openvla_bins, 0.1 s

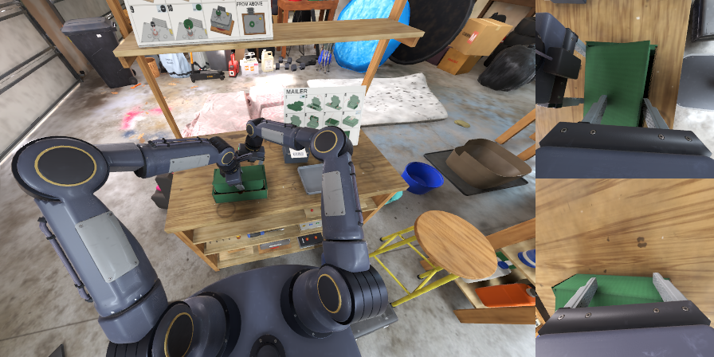R -98 -56 849, -26 62 74, 96 7 29, 100. L -112 5 733, 14 38 91, 15 90 -40, 63. Base. Head -12 52. Camera 1562, 0 -62 -79

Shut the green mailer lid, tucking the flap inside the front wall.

128 128 128 128 128 128 233 128 130 129 121 129 128 143 128 128 128 128 128
